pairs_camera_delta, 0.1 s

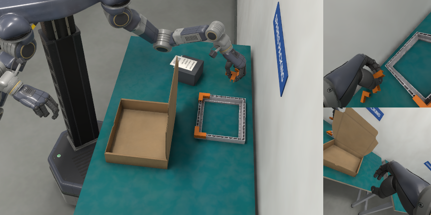R -398 24 1363, 25 72 65, 91 4 -40, 27, tips 15 26 124, 23 67 125, 6 68 125, -10 40 66, -21 39 60. L 323 -137 1721, 0 68 73, -92 -29 27, 14, tips 15 -31 124, 24 -60 126, 5 -60 125, -10 -43 56, -22 -42 51. Base. Camera 1295, 0 -68 -73

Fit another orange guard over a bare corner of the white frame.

R: position x=+0 y=+0 z=+0 rotation rx=-0.1 ry=-0.1 rz=+0.1 grip=-1 thumb thumb_x=+0 thumb_y=+0 thumb_z=+0 middle middle_x=+0 middle_y=+0 middle_z=+0 ring ring_x=+0 ring_y=+0 ring_z=+0 little little_x=+0 little_y=+0 little_z=+0 | L: position x=+0 y=+0 z=+0 rotation rx=-0.1 ry=+0.0 rz=+0.0 grip=-14 thumb thumb_x=+1 thumb_y=-16 thumb_z=-5 index index_x=-1 index_y=+8 index_z=-3 middle middle_x=+0 middle_y=+9 middle_z=-3 ring ring_x=+0 ring_y=+0 ring_z=+0 little little_x=+0 little_y=+0 little_z=+0 | base forward=+1 left=-4 turn_left=-1.3
